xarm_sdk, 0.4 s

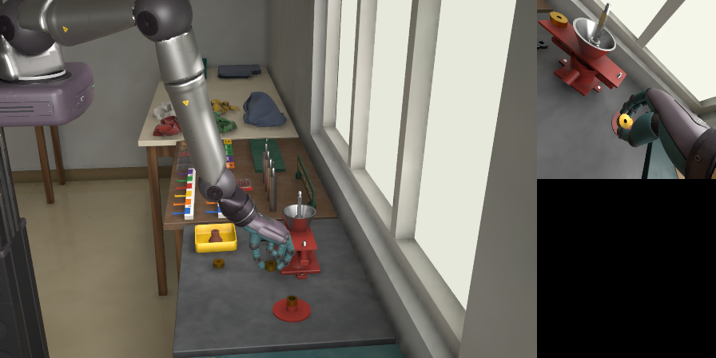R 541 -131 99, 0 0 -100, 100 8 0, 23, tips 15 28 124, 24 66 125, 7 66 126, -10 43 56, -22 42 51. Base. Camera 423 -1215 751, 10 92 -38, 99 -10 0
arm.set_servo_cartesian([541.0, -131.1, 99.1, 179.9, -0.1, 94.5])
arm.set_gripper_position(200)
arm.move_thumb(14.7, 28.5, 124.4)
arm.move_index(24.1, 65.8, 125.3)
arm.move_middle(6.5, 66.4, 125.8)
arm.move_ring(-10.1, 42.6, 56.2)
arm.move_little(-22.0, 42.1, 51.2)
base.move(0.0, 0.0, 0.0)

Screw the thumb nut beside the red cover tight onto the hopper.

arm.set_servo_cartesian([620.0, -70.5, 139.1, 179.8, -0.1, 94.1])
arm.set_gripper_position(71)
arm.move_thumb(15.5, 40.2, 121.6)
arm.move_index(23.4, 61.1, 124.2)
arm.move_middle(6.3, 59.5, 123.6)
arm.move_ring(-10.5, 42.1, 56.8)
arm.move_little(-21.3, 41.4, 51.8)
base.move(-0.2, 0.0, 0.0)
